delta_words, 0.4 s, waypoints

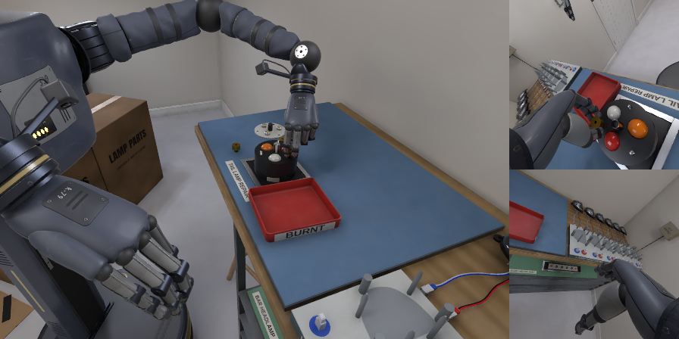R -132 289 195, 0 100 0, 98 0 -18, 96, tips 15 -12 123, 21 106 124, 4 106 125, -13 107 122, -28 104 102. L 94 393 621, 0 100 1, 13 -1 99, 15, tips 15 -31 124, 24 -61 126, 6 -61 125, -10 -42 56, -22 -42 51. Base. Camera 497, 1 59 81, 100 -1 0

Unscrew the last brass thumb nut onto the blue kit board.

R right 0 L left 1 up 1 near 1 ccw 39 close 15t503482494i498510497m500508497r500500500l501501501 B500500501
